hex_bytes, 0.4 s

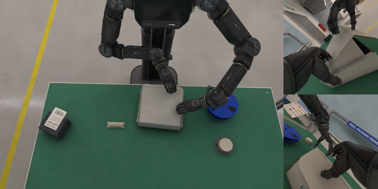R 150 1047 509, 23 83 -50, 34 -55 -76, 56, tips 13 5 104, 18 73 105, 3 73 105, -11 74 102, -23 76 92. L 218 1083 402, -28 96 -5, 96 28 7, 64, tips 13 -1 105, 17 -77 105, 4 -78 105, -11 -78 102, -23 -78 91. Base. Camera 1194, -1 91 41, 100 1 0

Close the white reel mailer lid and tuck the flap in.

7CD80288A82C7FB8044FC80080080080080080080080080080080080080080080081380C8208117CD80F340800800800800800800800800800800800800800800800800800800
